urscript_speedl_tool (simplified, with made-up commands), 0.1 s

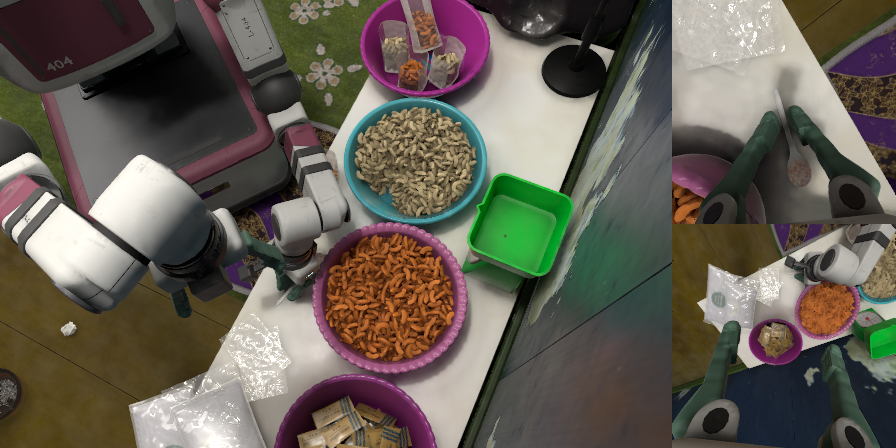R -188 598 173, 0 100 0, 90 0 43, 100. L -197 1002 273, -21 95 -23, -70 2 71, 13. Camera 1119, -10 93 36, 99 11 0

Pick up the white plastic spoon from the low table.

right: speedl(in_tool([0.000, -0.001, 0.000, 0.00, 0.00, 0.00]), a=5)
right: rq_move(0)
left: speedl(in_tool([0.001, 0.000, 0.000, 0.00, 0.00, 0.00]), a=5)
left: rq_move(255)
